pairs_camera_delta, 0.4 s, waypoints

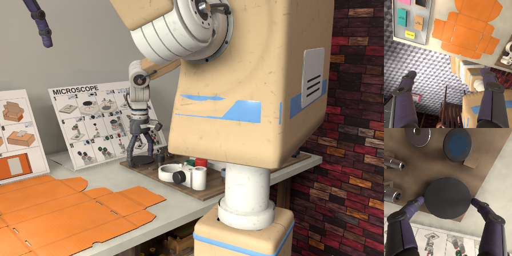R -181 107 1339, -1 97 24, -48 21 -85, 96, tips 0 -57 146, 0 55 147. L -317 -155 672, -1 97 24, 47 -21 86, 126, tips 0 75 146, 0 -74 147. Base. Camera 452, 1 -97 -24

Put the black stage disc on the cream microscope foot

R: position x=+0 y=-2 z=+0 rotation rx=-0.4 ry=+0.1 rz=-0.2 grip=-21 thumb thumb_x=+0 thumb_y=+10 thumb_z=+0 index index_x=+0 index_y=-17 index_z=+0 | L: position x=+0 y=+0 z=+0 rotation rx=+0.0 ry=+0.0 rz=+0.1 | base forward=+1 left=+0 turn_left=+0.0
